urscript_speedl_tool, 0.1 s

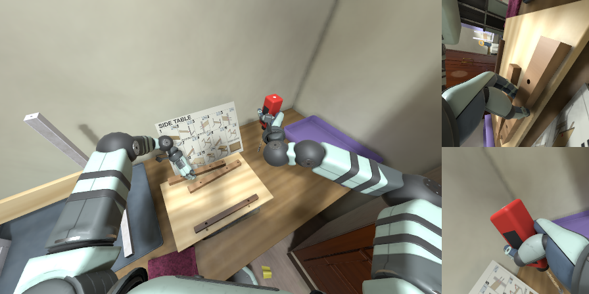R 150 308 451, -48 9 87, 87 -4 49, 6, tips 16 28 100, 16 50 102, 4 43 101, -11 50 101. L -142 635 379, 38 90 19, -45 0 90, 26, tips 9 -12 106, 15 -51 104, 2 -50 105, -8 -32 50. Base. Head 6 48. Camera 698, 0 75 66, 100 0 0

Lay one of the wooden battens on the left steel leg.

speedl(in_tool([0.000, 0.000, 0.000, 0.00, 0.00, 0.00]), a=5) # right
rq_move(255) # right
set_thumb([0.000, 0.000, 0.000]) # right
set_index([0.000, 0.000, 0.000]) # right
set_middle([0.000, 0.000, 0.000]) # right
set_ring([0.000, 0.000, 0.000]) # right
speedl(in_tool([-0.034, -0.006, -0.071, 0.00, 0.00, 0.00]), a=5) # left
rq_move(220) # left
set_thumb([0.000, 0.000, 0.000]) # left
set_index([0.000, 0.000, 0.000]) # left
set_middle([0.000, 0.000, 0.000]) # left
set_ring([0.000, 0.000, 0.000]) # left
set_base([0.000, 0.000, 0.00])
set_head([0.00, 0.00])
